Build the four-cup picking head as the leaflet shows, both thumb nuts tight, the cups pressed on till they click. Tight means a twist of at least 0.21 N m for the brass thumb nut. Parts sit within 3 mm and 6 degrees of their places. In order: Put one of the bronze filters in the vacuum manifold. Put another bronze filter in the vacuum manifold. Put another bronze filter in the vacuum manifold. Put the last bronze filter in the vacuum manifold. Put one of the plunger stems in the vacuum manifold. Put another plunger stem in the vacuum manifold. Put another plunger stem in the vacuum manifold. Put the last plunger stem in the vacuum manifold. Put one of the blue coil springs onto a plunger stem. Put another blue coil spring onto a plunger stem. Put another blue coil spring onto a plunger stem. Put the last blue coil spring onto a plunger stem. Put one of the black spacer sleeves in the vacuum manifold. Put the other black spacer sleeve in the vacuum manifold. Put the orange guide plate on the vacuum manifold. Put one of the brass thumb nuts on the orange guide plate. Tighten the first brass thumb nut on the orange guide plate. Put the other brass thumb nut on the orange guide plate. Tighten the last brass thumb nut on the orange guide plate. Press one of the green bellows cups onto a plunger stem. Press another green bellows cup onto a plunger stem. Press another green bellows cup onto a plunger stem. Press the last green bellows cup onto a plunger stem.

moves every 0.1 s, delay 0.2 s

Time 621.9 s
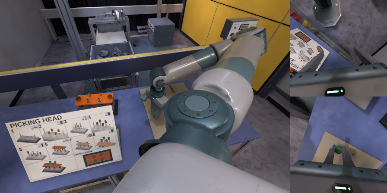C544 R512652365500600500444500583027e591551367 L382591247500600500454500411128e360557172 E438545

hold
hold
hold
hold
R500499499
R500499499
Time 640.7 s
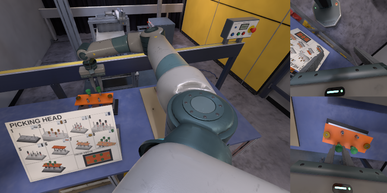C544 R426644410499600507403500477027e509558390 L383591246500600500454500411128e361557172 E438545

R501507499
R501506499
R501505499
R500504498
R500504498
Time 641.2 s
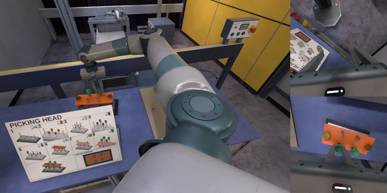C544 R426648410499600507403500477027e509559390 L383591246500600500454500411128e361557172 E438545

hold
hold
R501502499
R501500499
R501499499
R501497498
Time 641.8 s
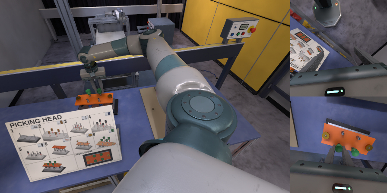C544 R426648411499600507403501477027e508560390 L383591247500600500454500411128e360557172 E438545

hold
hold
hold
hold
R500497499500500500517
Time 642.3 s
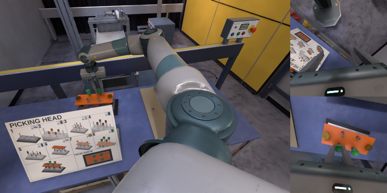C544 R426648410499600507403500477027e509560390 L383591246500600500454500411128e361557172 E438545

hold
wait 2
R501498498
R501492498
R502483499
R505469499
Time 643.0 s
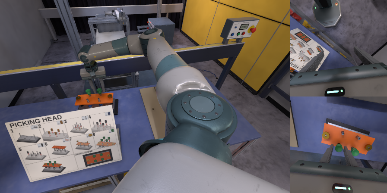C544 R426648410499600507403500477044e508559390 L383591246500600500454500411128e361557172 E438545

R511460499
R528464498499501500500
R545475498
R559491499498502500500
R564503499
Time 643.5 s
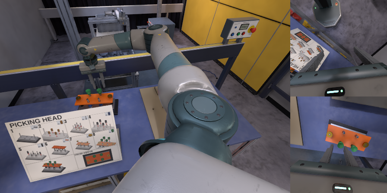C544 R429636410498600507403500477044e514555391 L383591246500600500454500411128e361557172 E438545

R567510499498502499500e557501496
R566513499499502499500e554499494
R566514499499503499500
R566515498
R567514498498502499500
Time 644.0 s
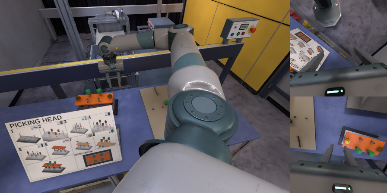C544 R455638411499600505402500479044e539555390 L383591246500600500454500411128e360557171 E438545

R567514498498502500500
R567514499498503500500
R566514499
R566513499499502499500
R566513499499502499500
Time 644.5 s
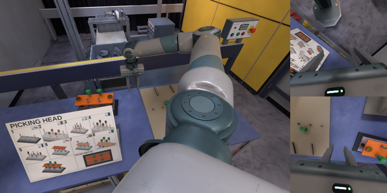C544 R483645411499600503401500483044e563555384 L383591246500600500454500411128e360558171 E438545

R567513499499502499500e542496476
R567514499499503500500e541497475
R566515498499502500500e538497475
R565516498499502500500e534496475
R560521498499502499500e527497479
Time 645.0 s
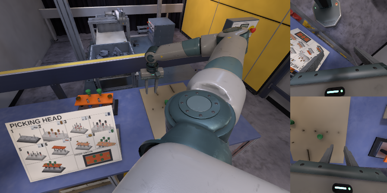C544 R512650411500600502401500486044e583553373 L382591246500600500454500411128e360557172 E438545

R553525499499502499500
R536525499
R520522499
R507514499
hold
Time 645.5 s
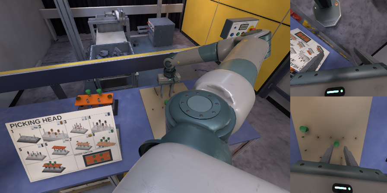C544 R535660411500600500401500489044e594552364 L382591246500600500454500411128e360558172 E438545

hold
hold
hold
hold
hold
R500505499
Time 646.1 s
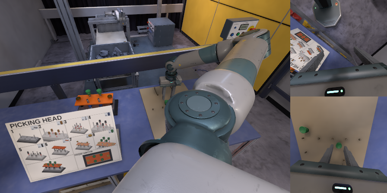C544 R537664411500600500401501489044e593552365 L382591246500600500454500411128e360557172 E438545

R500513499
R500524499
R501531499
R500528498
R501520498
R500510498
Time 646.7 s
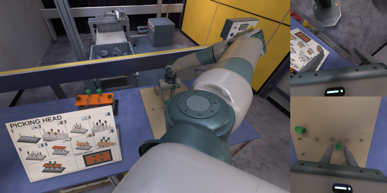C544 R537670411501600500401501489044e590553368 L382591246500600500454500411128e360557172 E438545

hold
hold
hold
hold
R501499499500500500460
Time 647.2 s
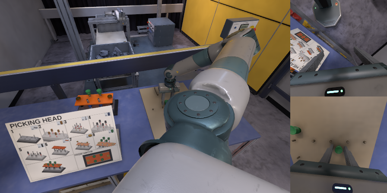C544 R537677411500600500401501489044e587553370 L382591246500600500454500411128e360557172 E438545

R501499499500500500460
R501499499500500500466
R500499499
R500497499
R500491499
R499482499e509499494
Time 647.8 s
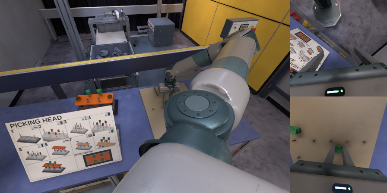C544 R537677411501600500401501489027e587553370 L382591246500600500454500411128e360557172 E438545

R494466498e514499489
R487453497
R472452495500499500500
R461460493500498500500
R460473493499497500500
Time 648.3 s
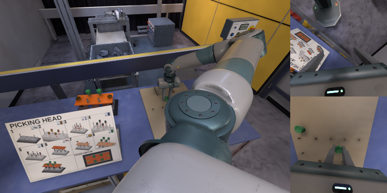C544 R534665411500600501401500489027e591553367 L382591246500600500454500411128e360557172 E438545

R468484494
R482493496
hold
R498498498
hold
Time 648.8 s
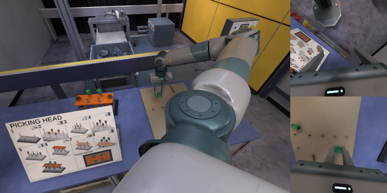C544 R521657409501600500401501486027e588552369 L382591246500600500454500411128e360557172 E438545

hold
hold
R493498498
R485496496501499500500
R469493494501498500500
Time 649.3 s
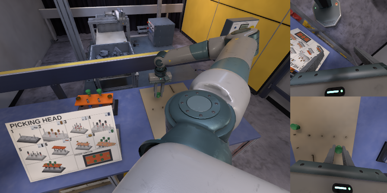C544 R521656409500600500401500486027e587552370 L382591246500600500454500411128e360557172 E438545

R454490492500497500500
R442488491500496500500
R436487490500496500500
R434486490500496500500
R434486490500496501500
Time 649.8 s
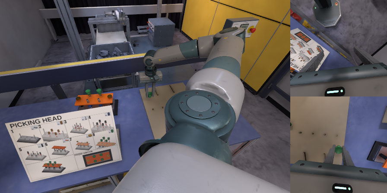C544 R504653406500600500402500483027e579554376 L382591246500600500454500411128e360557172 E438545

R434486489500496501500
R434486489500496501500e444503522
R433486489500496500500
R433486490501496500500
R434486489501496500500
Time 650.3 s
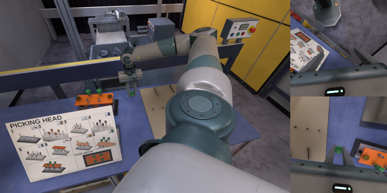C544 R476648402500600500403500477027e559556385 L383591246500600500454500411128e360557172 E438545

R434486489501496501500
R434486489500496501500
R434486489500496501500e434496505
R434486489500496500500e432495501
R433486490501496500500
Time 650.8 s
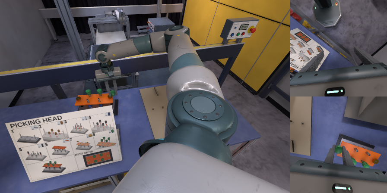C544 R450643399500600500404500472027e533557391 L383591246500600500454500411128e361557172 E438545

R433488490501496501500
R436492489501496501500
R446503490501497501500
R459512492500497501500
R476517496
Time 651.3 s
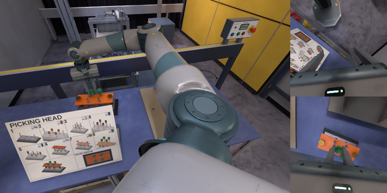C544 R420638395500600500406500466027e506554390 L383591246500600500454500411128e361557172 E438545

R489516498
R498511499
hold
hold
hold
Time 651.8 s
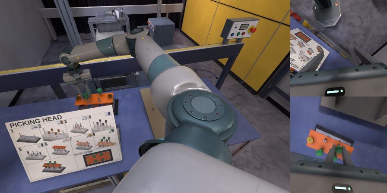C544 R411644393500600500407500464027e495558387 L383591246500600500454500411128e361557172 E438545

hold
hold
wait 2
R501501498
R501504498
R501507498
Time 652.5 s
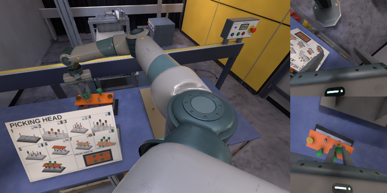C544 R411645393500600500407499464027e495558387 L383591246500600500454500411128e361557172 E438545

R501508499
R501507499
R501506499
R501505499
R500504499
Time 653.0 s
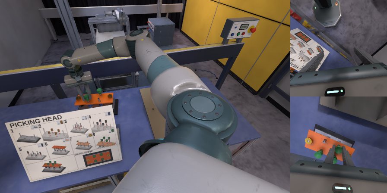C544 R411648393500600500407500464027e495560387 L383591246500600500454500411128e361557172 E438545

R501504498
hold
R501504498500500500500
hold
hold
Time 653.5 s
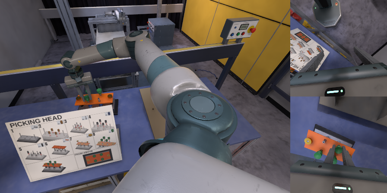C544 R411649394500600500407500464027e494560387 L383591246500600500454500411128e361557172 E438545

R501502499
R501500499
R501498499
R501497499
R500496498
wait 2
R500496498500500500517
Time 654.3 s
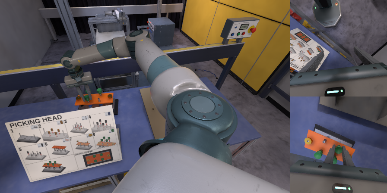C544 R411648393500600500407500464027e494560387 L383591246500600500454500411128e361557172 E438545

hold
R501497499
hold
R501496499
R501488499
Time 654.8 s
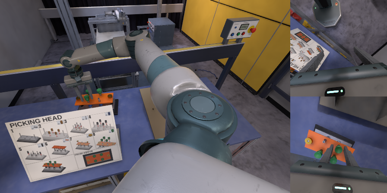C544 R411648393500600500407500464044e494560387 L383591246500600500454500411128e361557172 E438545

R504475499
R510461499500501500500
R524459500500503500500
R542467501500506500500e539483509
R559482502500508500500
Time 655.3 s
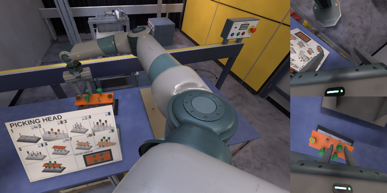C544 R413639393500600500407500464044e497557388 L383591246500600500454500411128e361557172 E438545

R568496503500509500500
R571505503500509499500
R571509503499509499500
R571509503499509499500
R571510502499510499500
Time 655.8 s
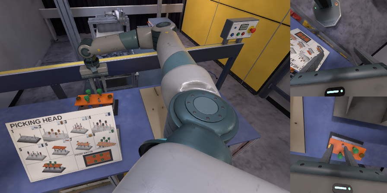C544 R438635395499600501403500475044e519553391 L383591246500600500454500411128e360557172 E438545

R571509502500510499500
R571509502500510500500
R571509502500509500500
R571510503500509500500
R571510503500509499500
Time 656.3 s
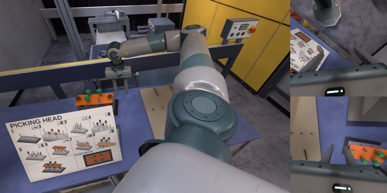C544 R468640397500600500401500490044e548555388 L383591246500600500454500411128e361557172 E438545

R571510503500509499500
R571509502500510499500e555499472 Le501501501
R571509502500510500500
R570509502500510500500
R571510502499509500500
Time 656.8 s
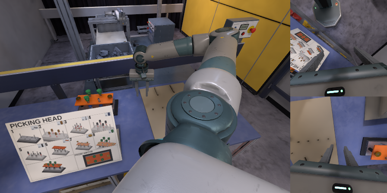C544 R498644398500600501400500503044e575554378 L383591246500600500454500411128e360558172 E438545

R570509503500509500500e544496466
R571509503500509499500e542496464
R571509503500509499500e539497463
R571509503500509500500e535497463
R571509503500510500500e532498464
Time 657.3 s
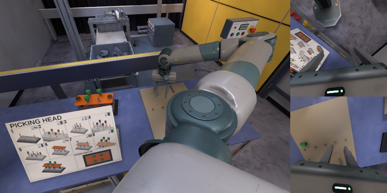C544 R524648400500600500401500516044e596553363 L382591246500600500454500411128e360558172 E438545

R571509502500510500500e528497465
R570510503500510500500e524497468
R571511503500509499500e522498469
R568514503501509499500e518501473
R564519502501508499500e514506479
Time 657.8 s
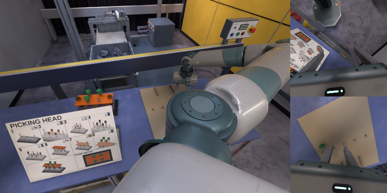C544 R557653402499600499405500531044e610552347 L382591247500600500454500411128e360558172 E438545

R551523501501507500500
R532523500
R515518500
R505510500
R501503500500500499500
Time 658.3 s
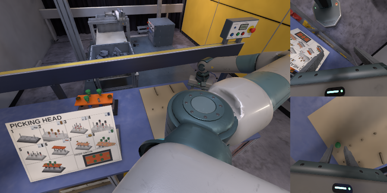C544 R578661403499600500408500540044e616554338 L382591247500600500454500411128e360558172 E438545

hold
hold
hold
hold
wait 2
R500505498
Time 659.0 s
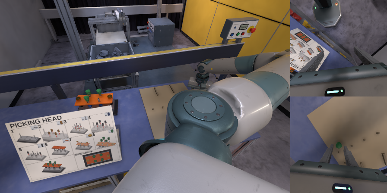C544 R580664403500600500408500540044e615554339 L382591247500600500454500411128e360558172 E438545

R500513498
R500525498e496512506
R500531498e493516510
R501529498e494515508
R500520499
R501511499
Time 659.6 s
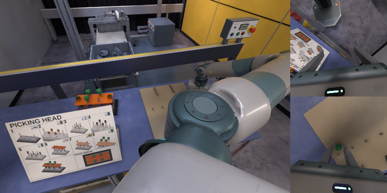C544 R580671403500600500408500540044e614557341 L382591247500600500454500411128e360557172 E438545

hold
hold
hold
hold
R500499499500500500460
R500499499500500500460
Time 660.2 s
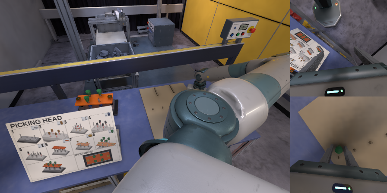C544 R580677403500600500408500540044e613560342 L382592247500600500454500411128e360558172 E438545

R500499498500500500473
hold
R500495498
R500487499
R497474499
R492459498500499500500e506484492
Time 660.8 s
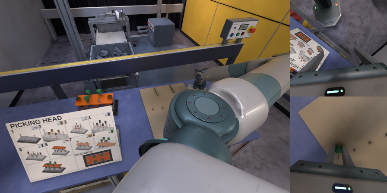C544 R580677403500600500408500540027e613560342 L382592247500600500454500411128e360558172 E438545

R480452498500497500500e505483494
R465456497500495500500e499486503
R459467497500494500500e495491510
R463480497500494500500
R475490498
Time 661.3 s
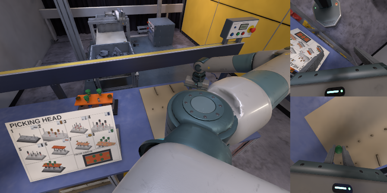C544 R572660403500600500407500537027e614554340 L382591247500600500454500411128e360558172 E438545

R487496498
hold
hold
hold
hold
